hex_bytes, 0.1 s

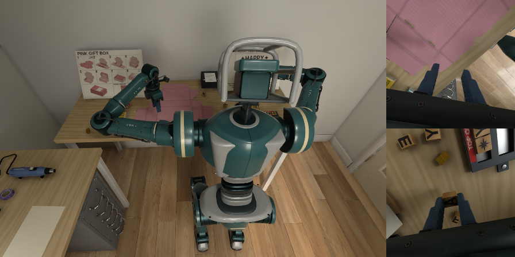R 291 720 935, -1 100 2, -6 2 -100, 25. L -198 659 783, 0 100 -1, 53 0 -85, 42. Base. Camera 801, -1 72 69, 100 1 0

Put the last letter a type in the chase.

8D89187FE8038017C4D3B8008008008008008009E3800800800
